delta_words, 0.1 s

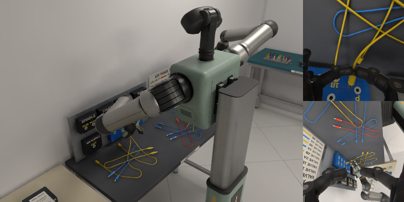R 334 731 1672, -50 82 -28, 49 0 -87, 20, tips 0 -20 129, 23 99 132, 0 18 131, -23 103 129. L -161 991 1387, -24 94 24, -63 4 -78, 1, tips 0 11 129, 23 -84 142, 0 -7 131, -23 -85 142. Base. Camera 1077, -1 47 88, 100 2 0

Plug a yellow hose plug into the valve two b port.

R down 1t500500500i500505495m500500500r500500500 L right 38 down 2 away 38 tipnear 1 cw 1 tipright 1 close 1t500496498i500503502m500508496r500499500 B500500500
